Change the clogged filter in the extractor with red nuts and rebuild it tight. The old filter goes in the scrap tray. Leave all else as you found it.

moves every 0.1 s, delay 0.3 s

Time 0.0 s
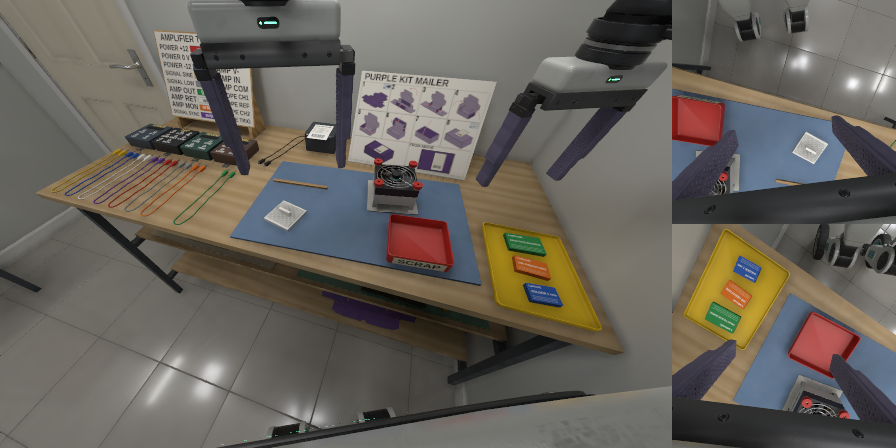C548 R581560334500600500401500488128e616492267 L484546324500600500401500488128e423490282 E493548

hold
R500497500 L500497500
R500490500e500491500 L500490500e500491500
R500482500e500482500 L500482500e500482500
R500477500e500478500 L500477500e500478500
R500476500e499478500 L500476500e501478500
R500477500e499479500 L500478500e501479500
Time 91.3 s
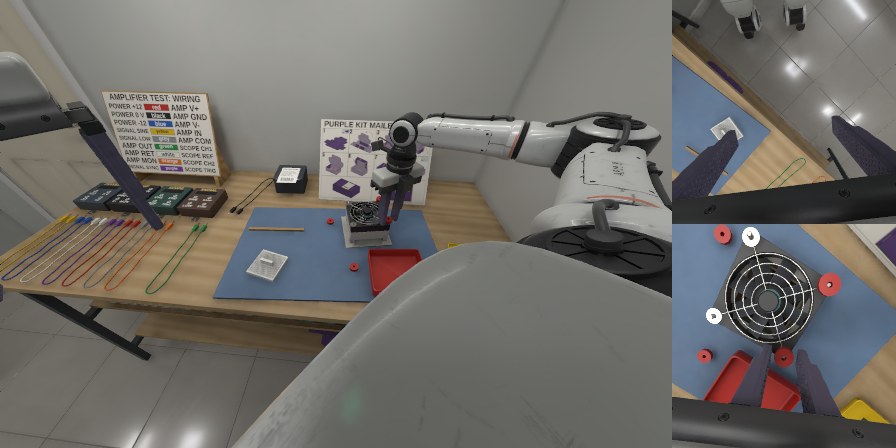C543 R539613373500600500590500543035e596536325 L429548290500600500430500428128e408493219 E453543

R500500500500530500500
R500500500500543500500
R500500500500551500500
R500500500500554500500
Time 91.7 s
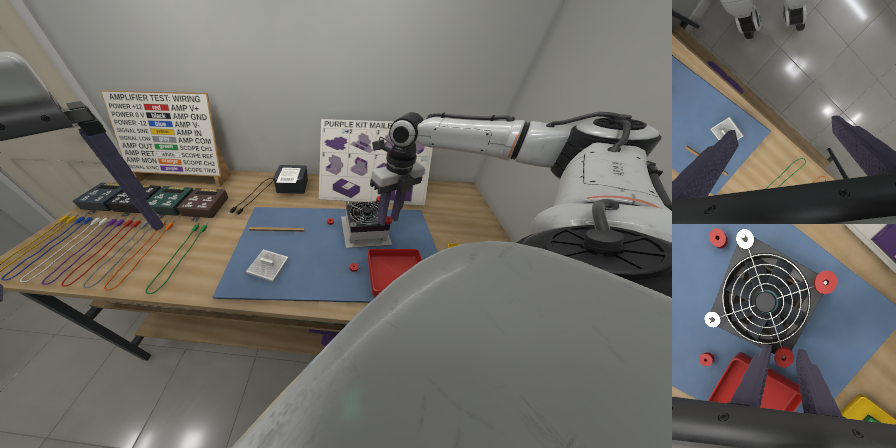C543 R539613373500600500594500534035e596536325 L429548290500600500430500428128e408493219 E453543

R500500500500555500500
R500500500500555500500
R500500500500554500500
R500500500500554500500
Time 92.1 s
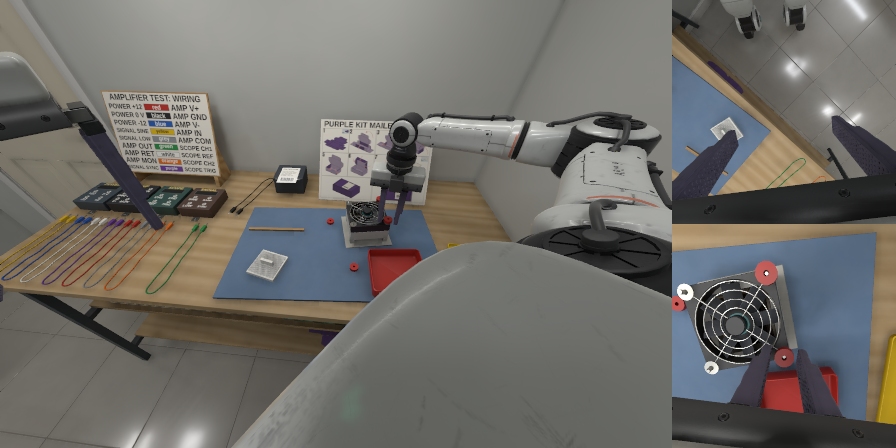C543 R539613373500600500593500463035e596536325 L429548290500600500430500428128e408493219 E453543

R500500500500555500500
R500500500500555500500
R500500500500555500500
R500500500500555500500
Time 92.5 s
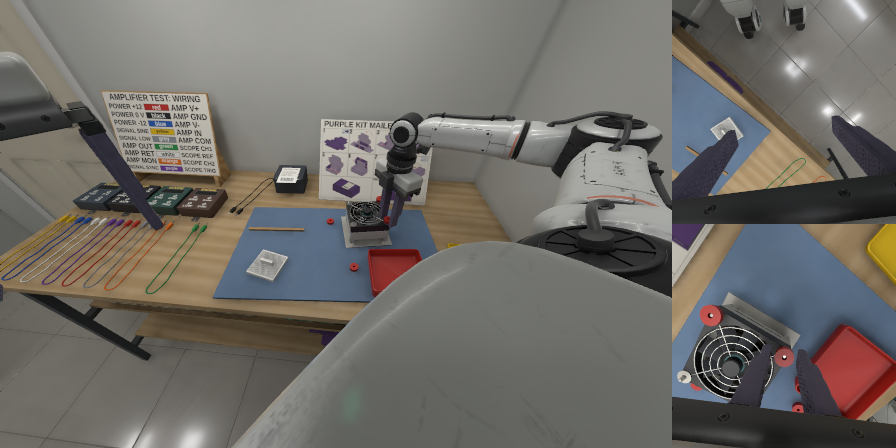C543 R539613373500600500535500406035e596536325 L429548290500600500430500428128e408493219 E453543

R500500500499555500500
R500500500499554500500
R500500500500554500500
R500500499500555500500
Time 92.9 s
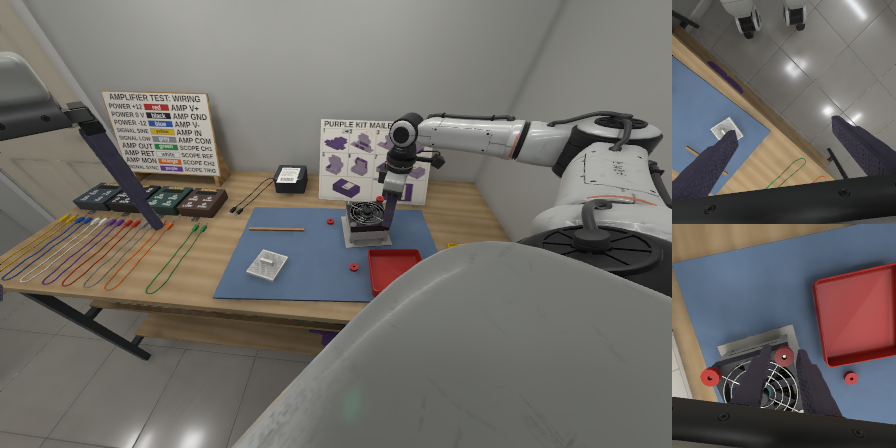C543 R539613373500600501454500411035e596536325 L429548290500600500430500428128e408493219 E453543

R500500500500555500500
R500500500500555500500
R500500500500555500500
R500500500500555500500
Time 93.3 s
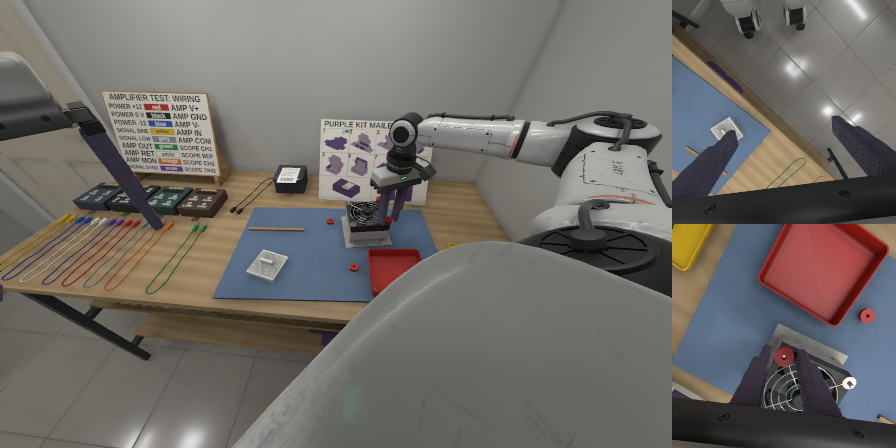C543 R539613373500600500403500474035e596536325 L429548290500600500430500428128e408493219 E453543

R500500500500554500500
R499500500500554500500
R500500500500554500500
R500500500500547500500
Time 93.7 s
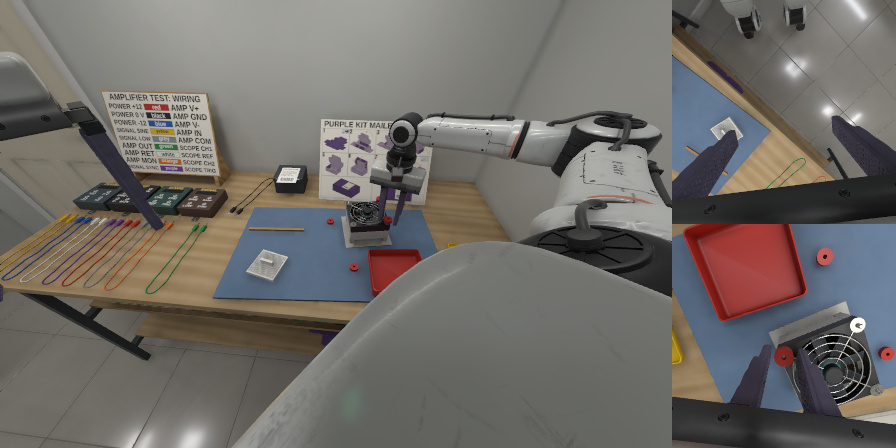C543 R540613373500600500416500555035e596536325 L429548290500600500430500428128e408493219 E453543

R500500500500537500500
R500500500500521500500
hold
hold
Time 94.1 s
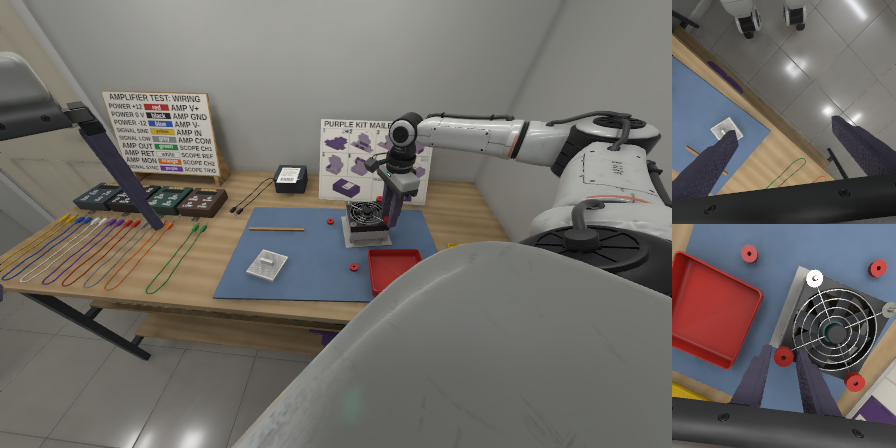C543 R539613373500600500479500598035e596536325 L429548290500600500430500428128e408493219 E453543

R500500500500500500466
hold
hold
hold
hold
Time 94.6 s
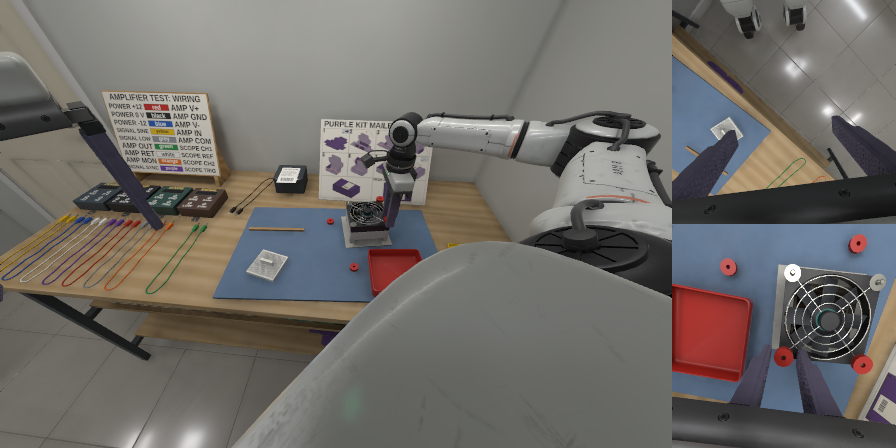C543 R539613373500600500498500600035e596536325 L429548290500600500430500428128e408493219 E453543

hold
R500500500501498501500
R500500500500485501500
R500500500500470500500
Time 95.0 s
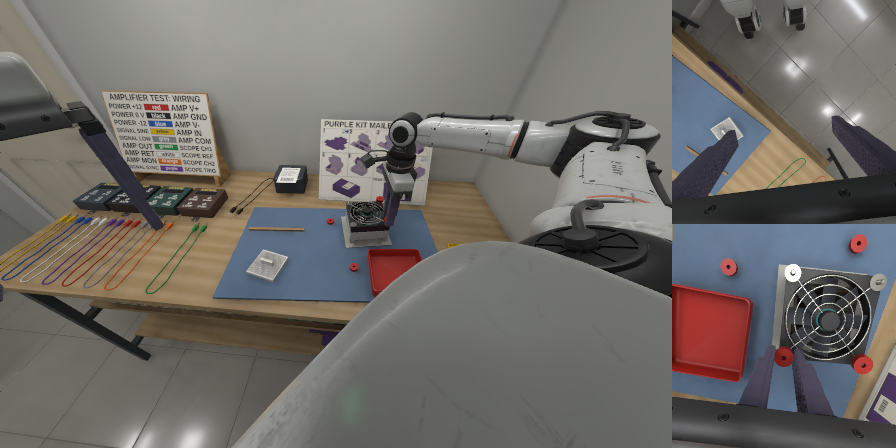C543 R539613373500600500498500600024e596536325 L429548290500600500430500428128e408493219 E453543

R500500500500458500500
R500500500500450500500
R500500500500446500500
R500500500500445500500
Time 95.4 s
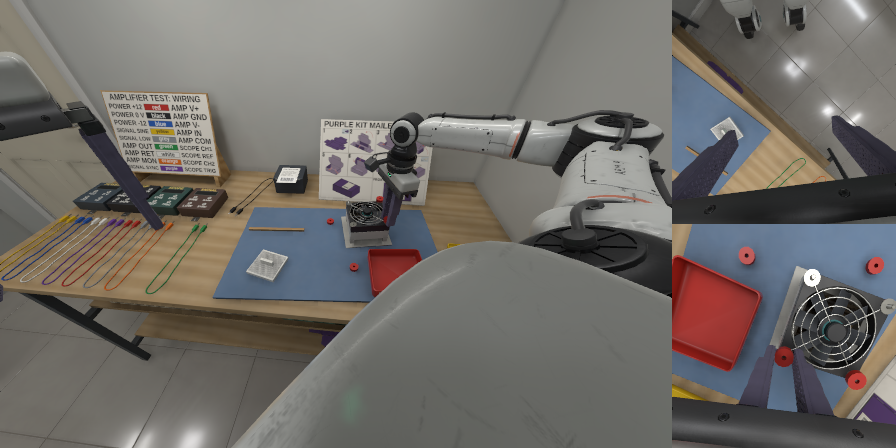C543 R539613373500600500467500594024e596536325 L429548290500600500430500428128e408493219 E453543

R500500500500445500500
R500500500501445500500
R500500500501445500500
R500500500500445500500
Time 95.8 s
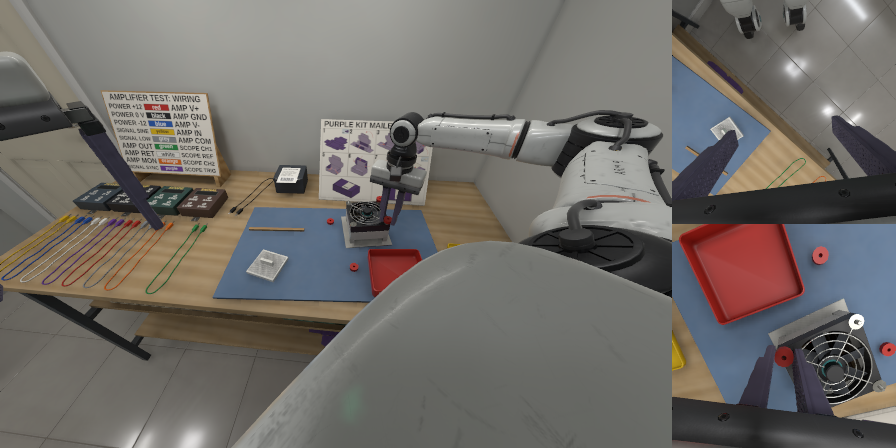C543 R540613373500600500409500540024e596536325 L429548290500600500430500428128e408493219 E453543

R500500500500445500500
R499500500500445500500
R499500500500445500500
R499500500500445500500
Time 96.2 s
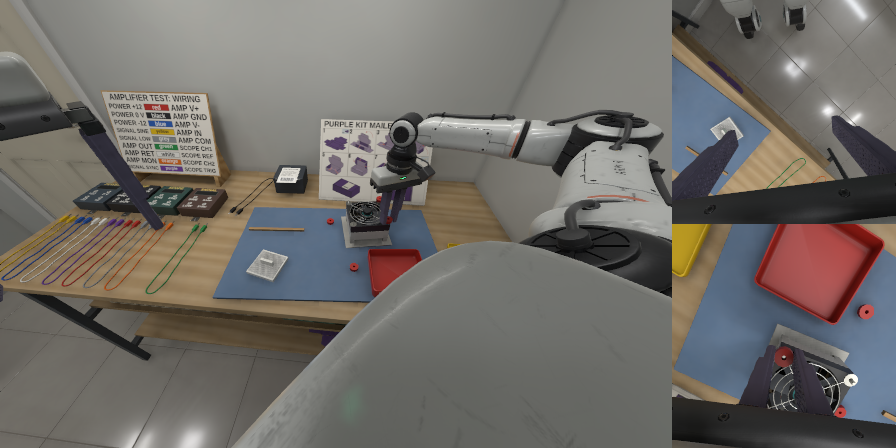C543 R539613373500600500409500459024e596536325 L429548290500600500430500428128e408493219 E453543

R500500500500445500500
R500500500500445500500
R500500500500446500500
R499500500500446500500
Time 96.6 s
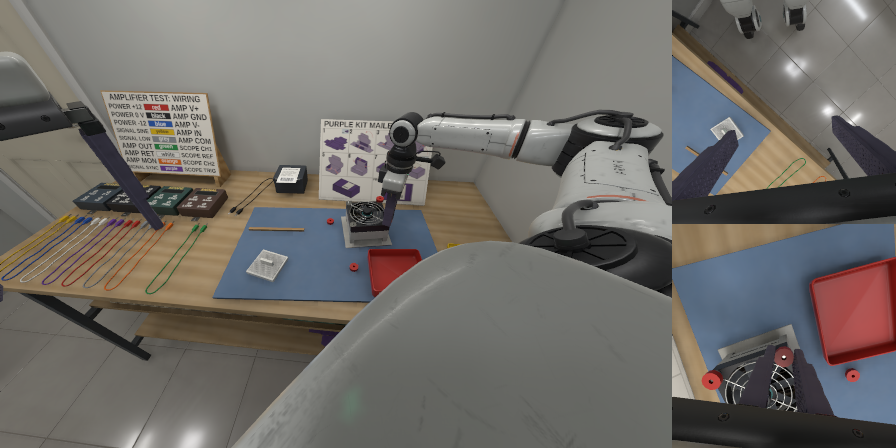C543 R539613373500600500469500405024e596536325 L429548290500600500430500428128e407493219 E453543

R499500500500445500500
R499500500500445500500
R500500500500445500500
R500500500500445500500
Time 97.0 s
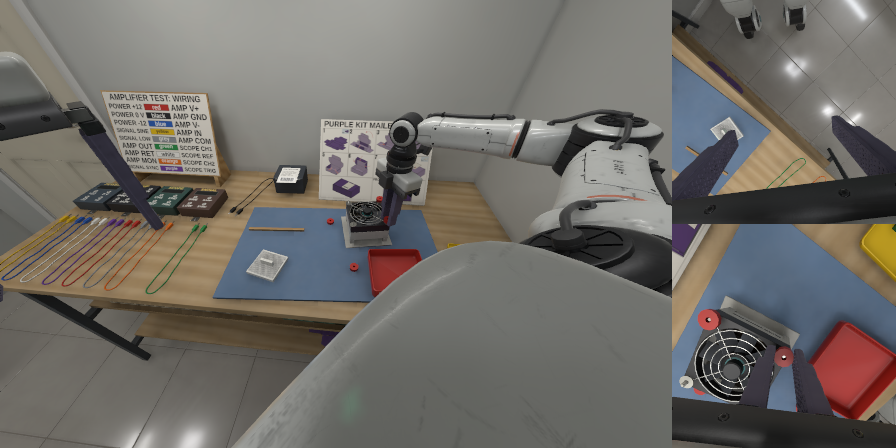C543 R539613373500600500549500413024e596535325 L429548290500600500430500428128e408493219 E453543

R500500500500445500500
R499500500500447500500
R499500500500454500500
R500500500500463500510
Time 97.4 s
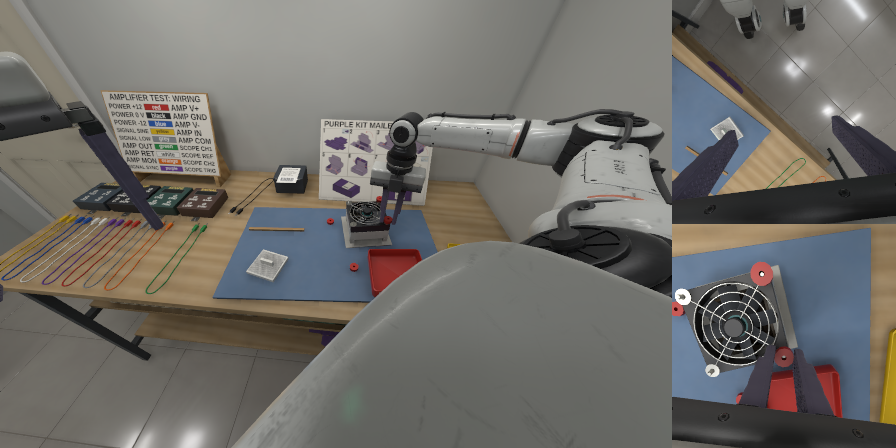C543 R540613373500600500598500478024e596535325 L429548290500600500430500428128e408493219 E453543

R500500500500478500500
hold
hold
R500500500
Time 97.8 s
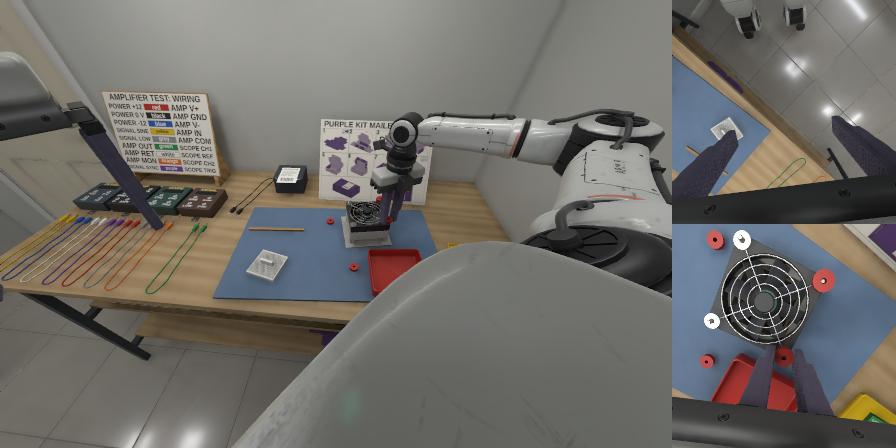C543 R539612373500600500592500540024e596535325 L429548290500600500430500428128e407493219 E453543

hold
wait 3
R500500500500514500500
R500500500500531500500
R500500500500543500500
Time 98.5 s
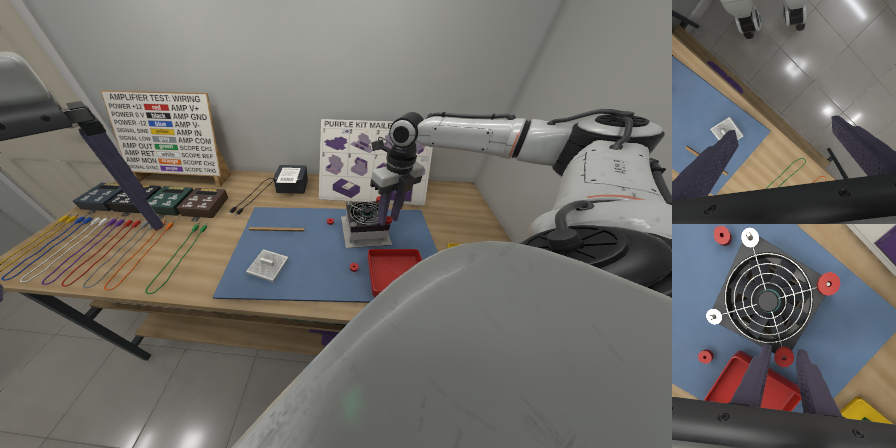C543 R539612373500600500591500542034e596535325 L429548290500600500430500428128e408493219 E453543

R500500500500550500500
R500500500500554500500
R500500500500555500500
R500500500500555500500
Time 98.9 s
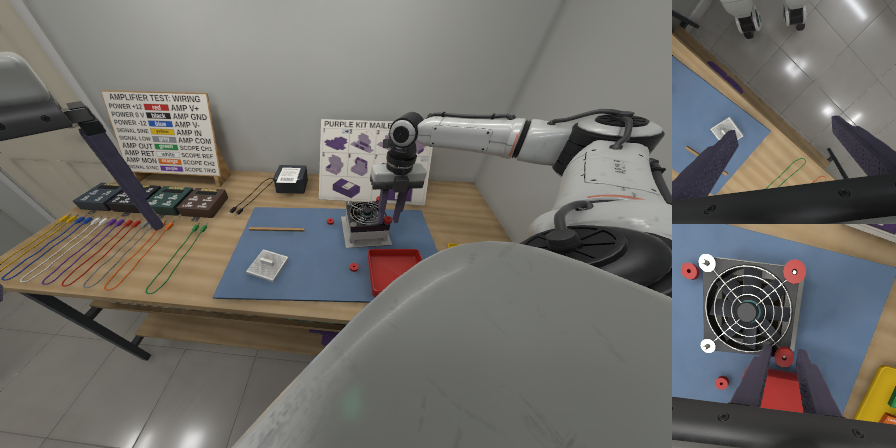C543 R539612373500600500600500493034e596535325 L429548290500600500430500428128e408493219 E453543

R500500500500555500500
R500500500500555500500
R500500500500554500500
R500500500500554500500
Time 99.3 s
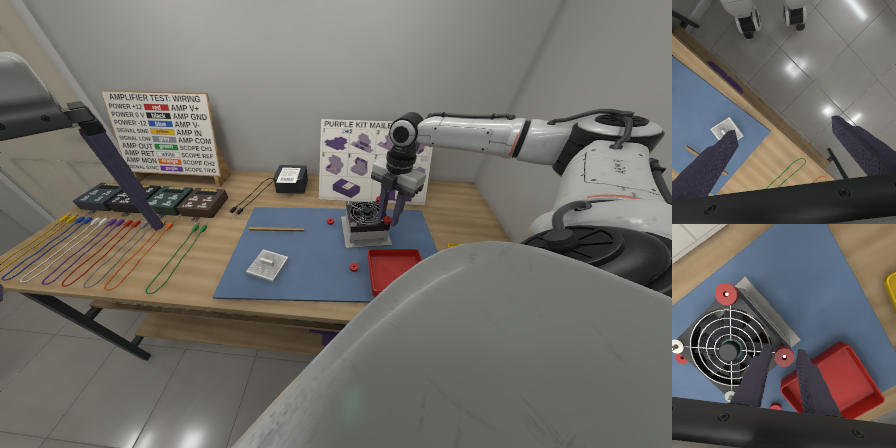C543 R539612373500600500562500422034e596535325 L429548290500600500430500428128e408493219 E453543

R500500500500555500500
R500500500500555500500
R500500500500555500500
R500500500500555500500
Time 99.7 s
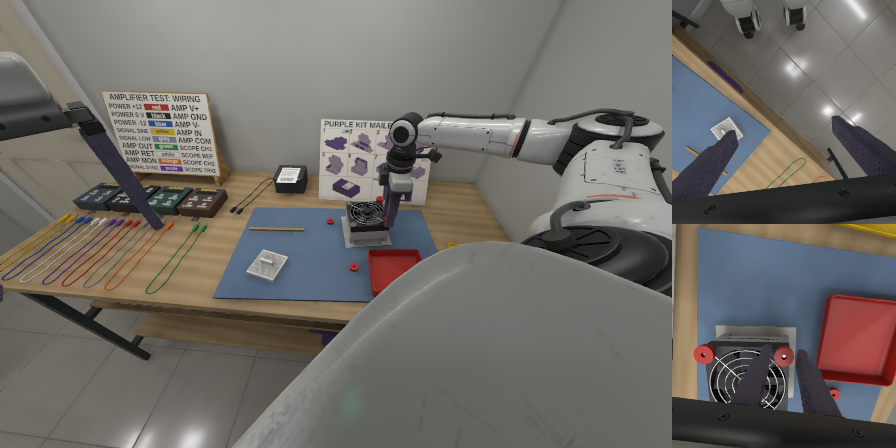C543 R539613373500600500484500401034e596535325 L429548290500600500430500428128e408493219 E453543

R500500500499555500500
R500500500499554500500
R500500500500554500500
R500500500501555500500
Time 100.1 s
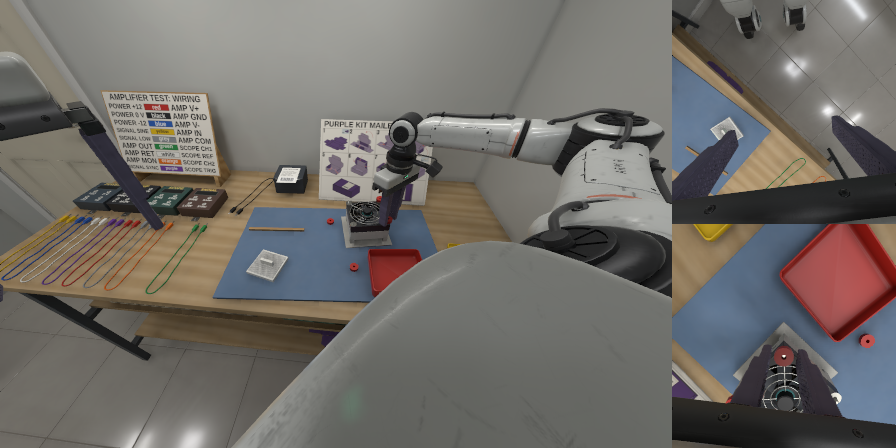C543 R539612373500600500416500446034e596535325 L429548290500600500430500428128e408493219 E453543

R500500500500555500500
R500500500500555500500
R500500500500555500500
R500500500500554500500
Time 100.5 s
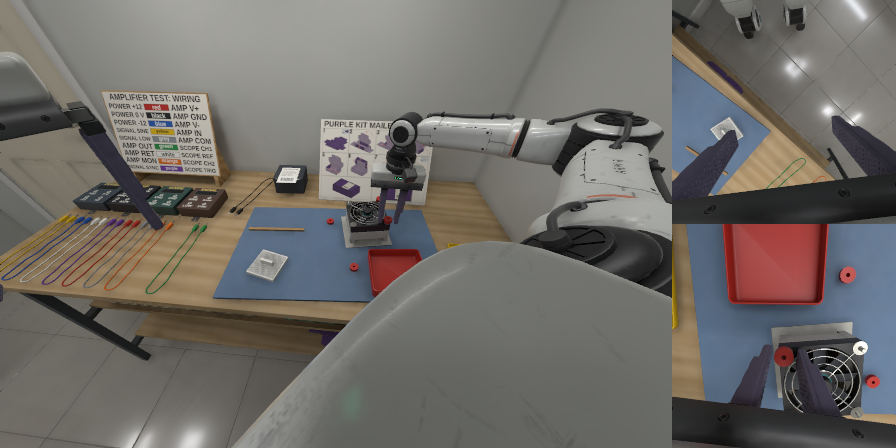C543 R539612373500600500403500526034e596535325 L429548290500600500430500428128e408493219 E453543

R500500500500553500500
R500500500500547500500
R500500500500537500500
R500500500500520500500
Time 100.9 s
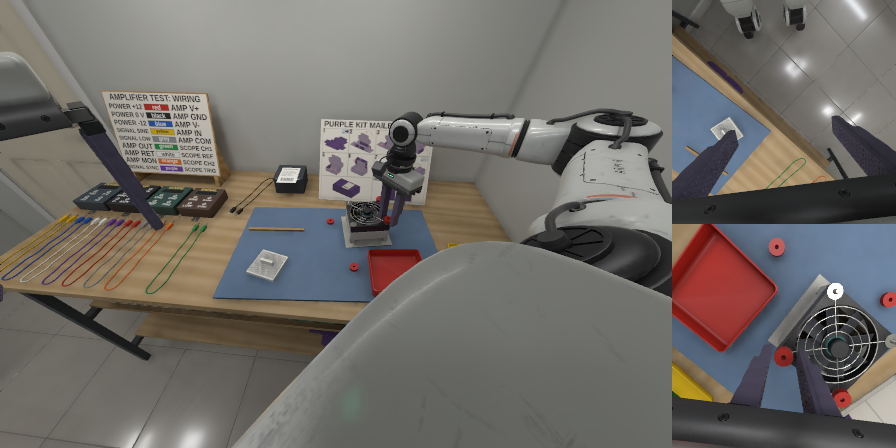C543 R539612373500600500454500589034e596535325 L429548290500600500430500428128e408493219 E453543

R500500500501506500500
hold
R500500500500500500466
hold
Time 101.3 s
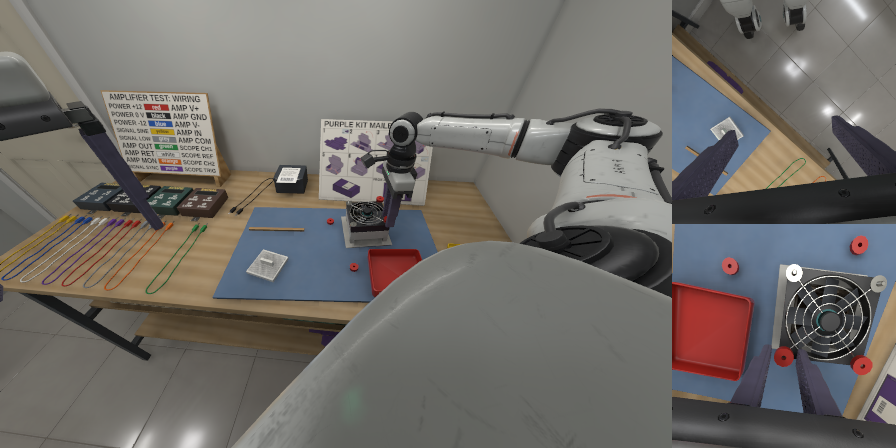C543 R539612373500600500497500600034e596535325 L429548290500600500430500428128e408493219 E453543

hold
hold
hold
hold
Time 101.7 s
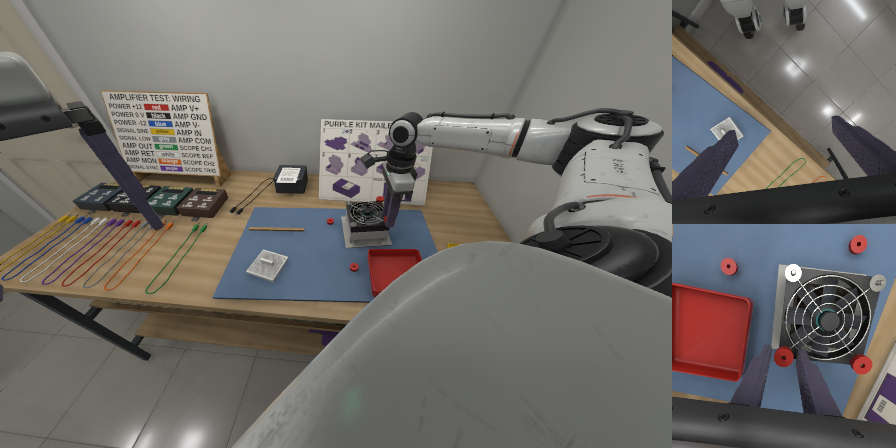C543 R539613373500600500497500600027e596535325 L429548290500600500430500428128e408493219 E453543

R500500500500498500500
R500500500500485500500
R500500500500470500500
R500500500500458501500
R500500500500449501500
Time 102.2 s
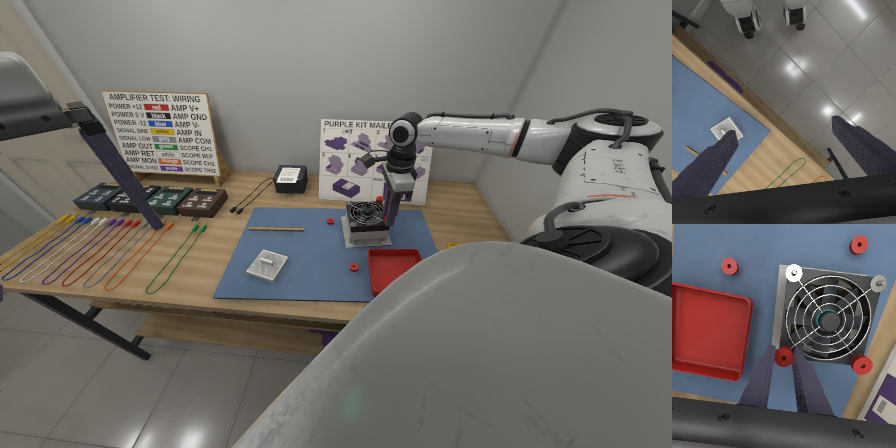C543 R539613373500600500496500600024e596535325 L429548290500600500430500428128e408493219 E453543

R500500500500446500500
R500500500500445500500
R500500500500445500500
R500500500500445500500
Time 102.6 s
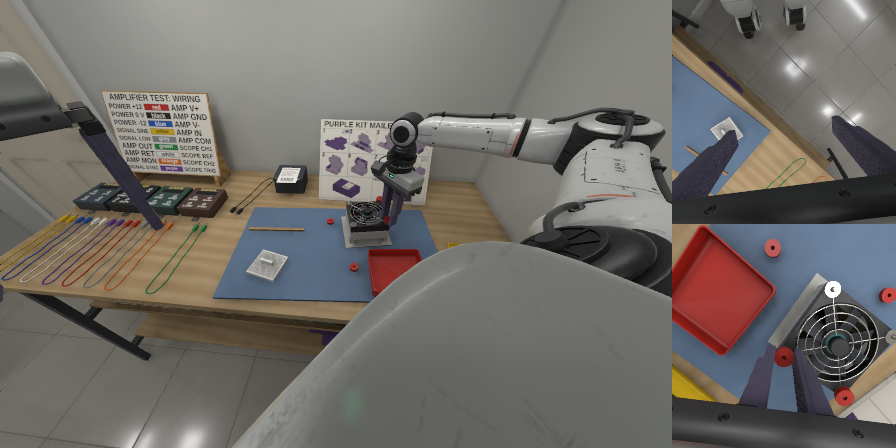C543 R540613373500600500440500580024e596535325 L429548290500600500430500428128e408493219 E453543

R500500500500445500500
R500500500500445500500
R500500500500446500500
R500500500500446500500
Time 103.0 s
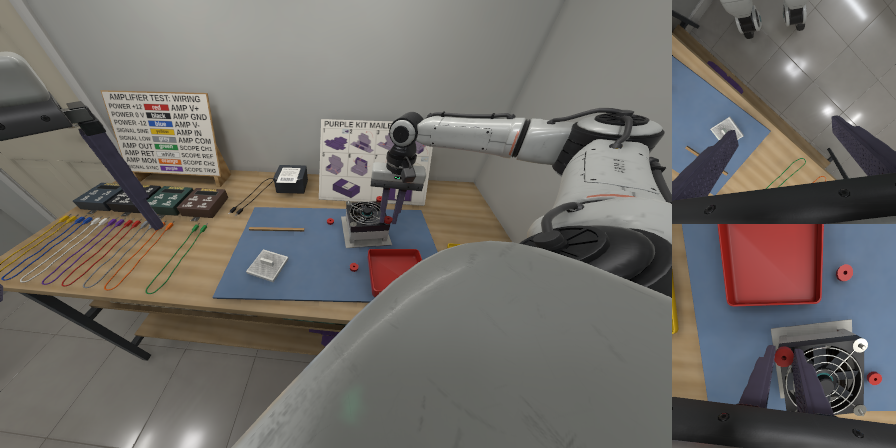C543 R540612373500600500400500509024e596535325 L429548290500600500430500428128e408493219 E453543

R499500500500445501500
R499500500500445501500
R500500500500445500500
R500500500500445500500
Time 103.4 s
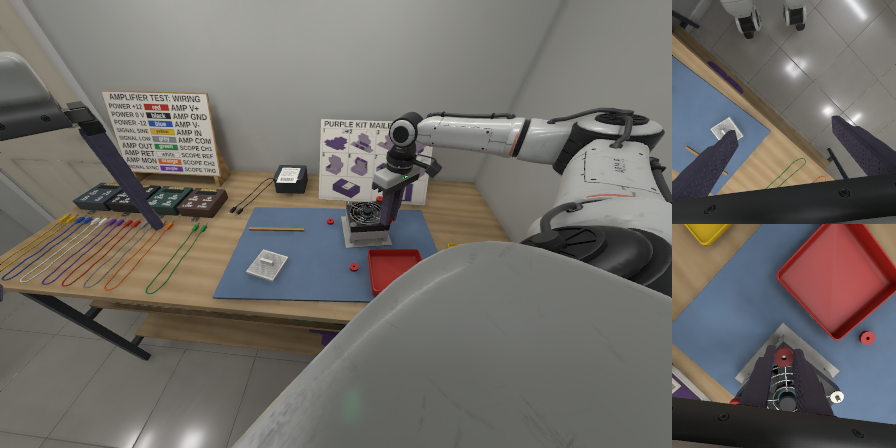C543 R540612373500600500426500433024e596535325 L429548290500600500430500428128e408493219 E453543

R500500500500445500500
R500500500500445500500
R499500500500445500500
R499500500500445500500
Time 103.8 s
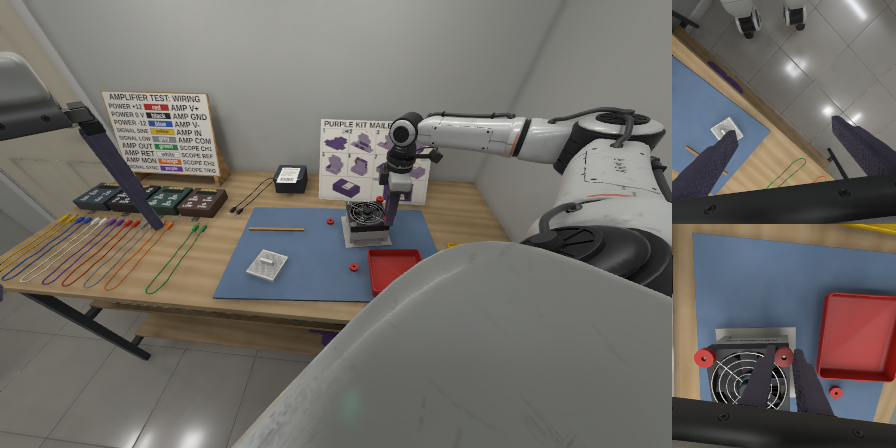C543 R539612373500600500500500400024e596535325 L429548290500600500430500428128e408493219 E453543

R500500500500445500500
R500500500500445500500
R500500500500446500500
R500500500500447500500
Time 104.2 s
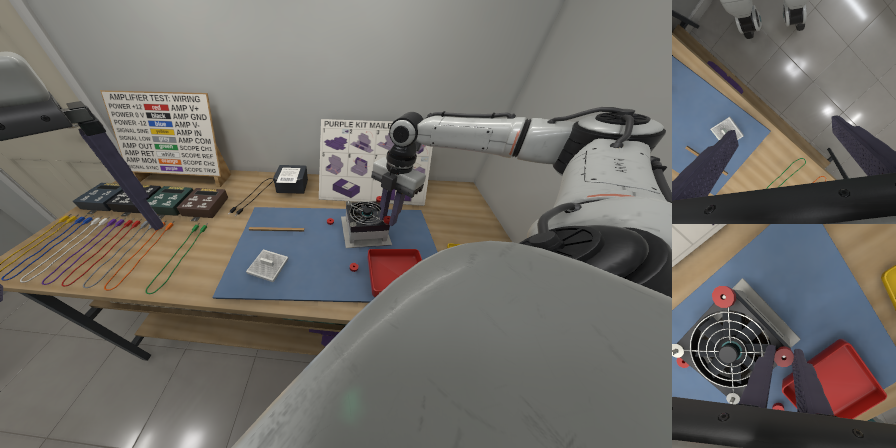C543 R539612373500600500574500433024e596535325 L429548290500600500430500428128e407493219 E453543

R500500500500453500500
R500500500500463500510
R500500500500479500500
R500500500500493500500
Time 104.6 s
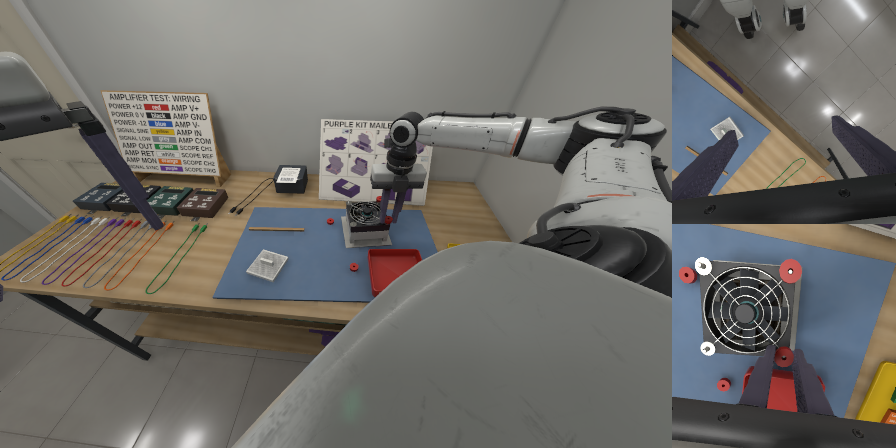C543 R539612373500600500598500518024e596534325 L429548290500600500430500428128e408493219 E453543

hold
R500500500500500500500
hold
hold
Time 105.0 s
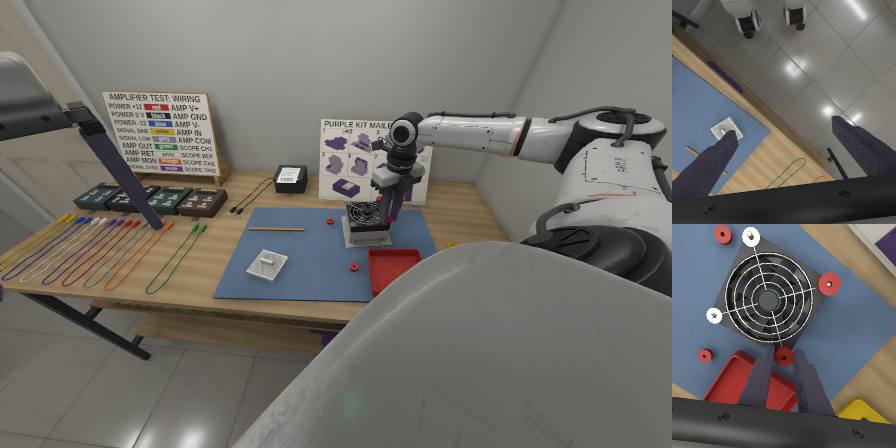C543 R539612373500600500590500543035e596534325 L429548290500600500430500428128e408493219 E453543

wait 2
R500500500500515500500
R500500500500532500500
R500500500500544500500
R500500500500551500500
R500500500500554500500
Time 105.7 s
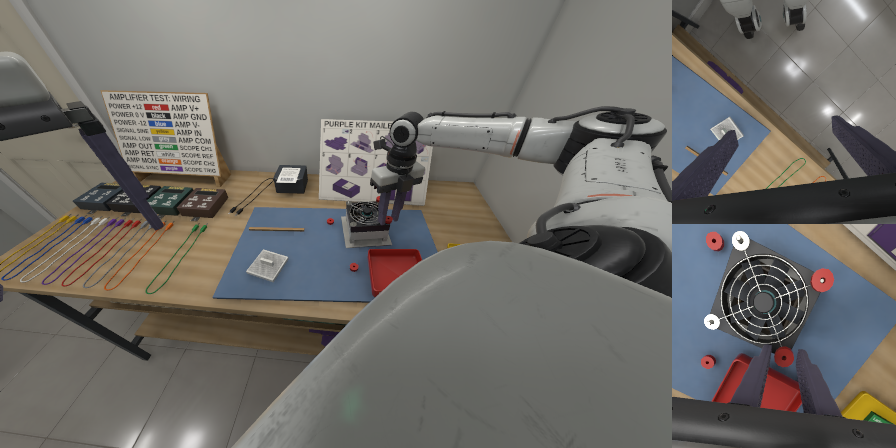C543 R539612373500600500596500529034e596534325 L429548290500600500430500428128e408493219 E453543

R500500500500554500500
R500500500500554500500
R500500500500555500500
R500500500500555500500
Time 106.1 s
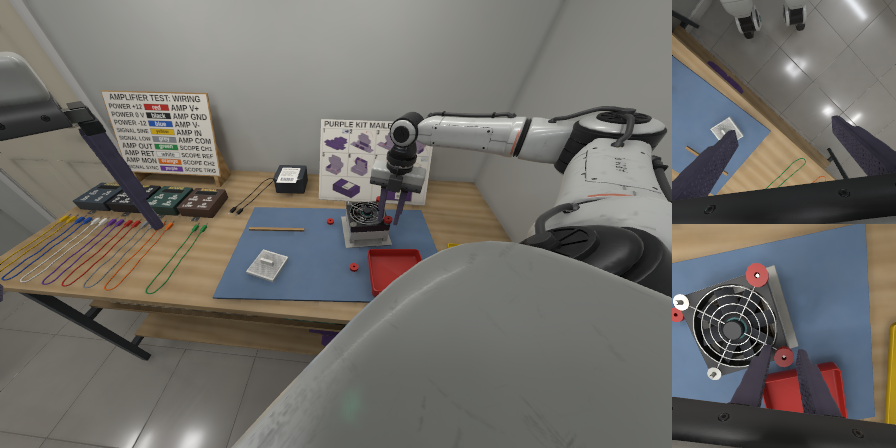C543 R539612373500600500583500445034e596534325 L429548290500600500430500428128e408493219 E453543

R500500500500555500500
R500500500500555500500
R500500500500555500500
R500500500500554500500
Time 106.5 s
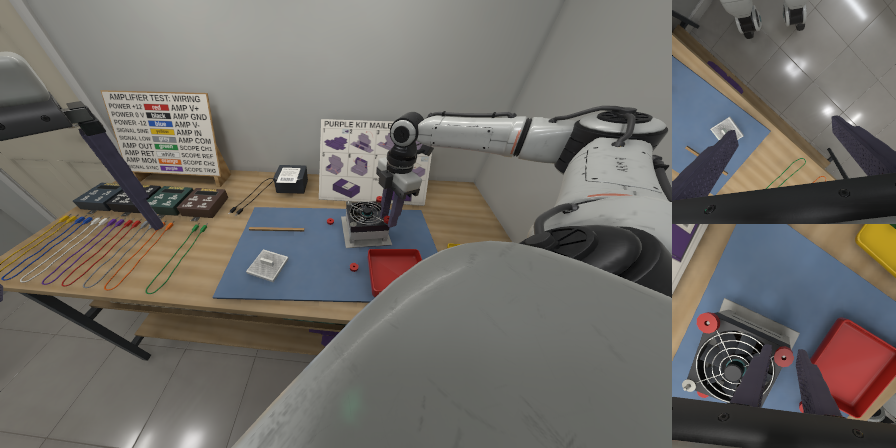C543 R539612373500600500525500403034e596534325 L429548290500600500430500428128e408493219 E453543

R500500500499554500500
R500500500499555500500
R500500500500555500500
R500500500500555500500
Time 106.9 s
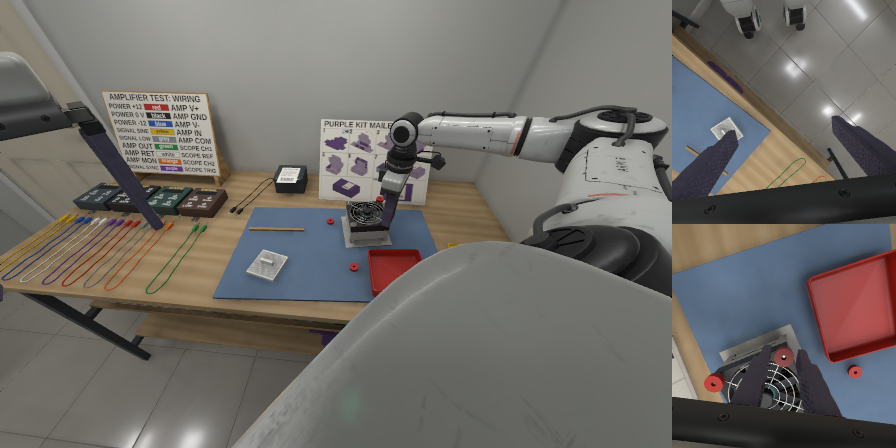C543 R539612373500600500437500422034e596534325 L429548290500600500430500428128e408493219 E453543

R500500500500555500500
R500500500500555500500
R499500500500554500500
R500500500500554500500
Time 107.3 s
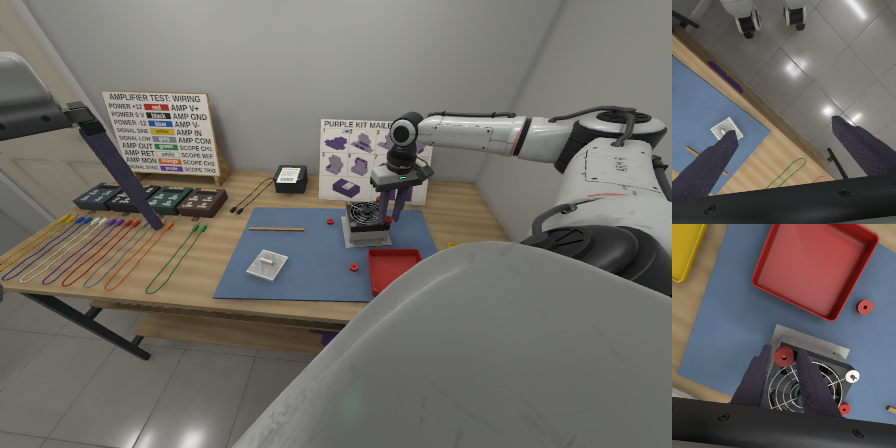C543 R540612373500600500401500484034e596534325 L429548290500600500430500428128e408493219 E453543

R500500500500555500500
R500500500500555500500
R500500500500553500500
R500500500500547500500
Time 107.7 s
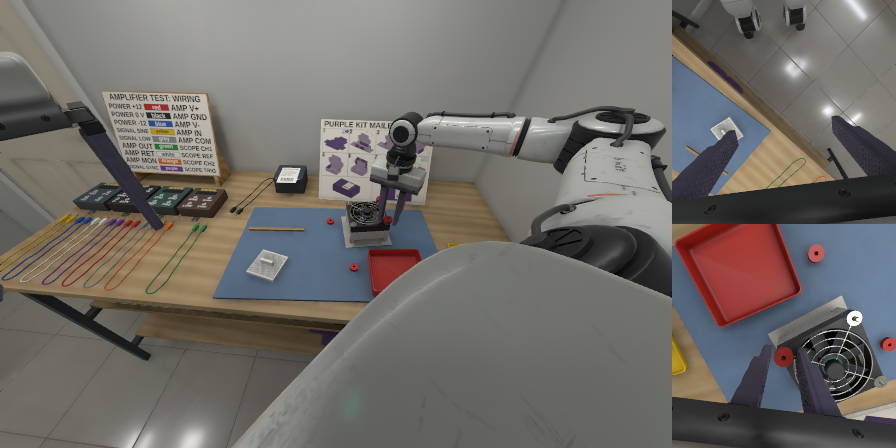C543 R539612373500600500422500562034e596534325 L429548290500600500430500428128e408493219 E453543

R500500500500537500500
R500500500500521500500
R500500500500507500500
hold
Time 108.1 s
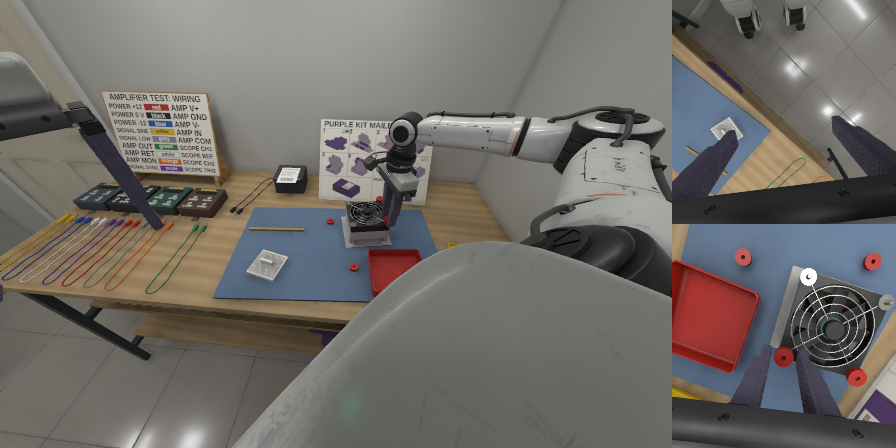C543 R539612373500600500485500599034e596534325 L429548290500600500430500428128e408493219 E453543

R500500500500500500466
hold
hold
hold
hold
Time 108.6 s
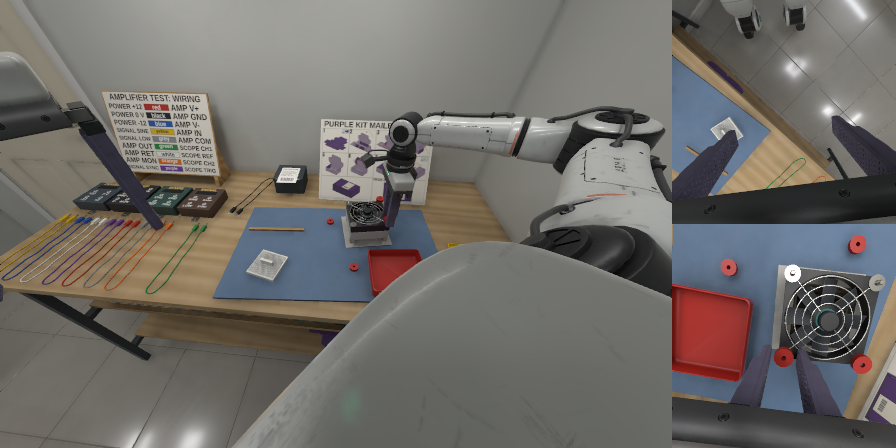C543 R539612373500600500498500600034e596534325 L429548290500600500430500428128e408493219 E453543

hold
R500500500500497500500
R500500500500485500500
R500500500500470500500
R500500500500458500500
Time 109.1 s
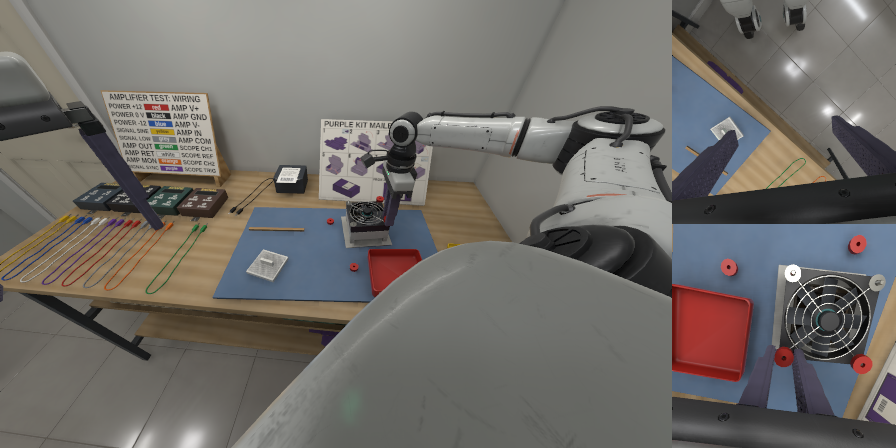C543 R539612373500600500498500600025e596534325 L429548290500600500430500428128e408493219 E453543

R500500500500450500500
R500500500500446500500
R500500500500445500500
R500500500500445500500
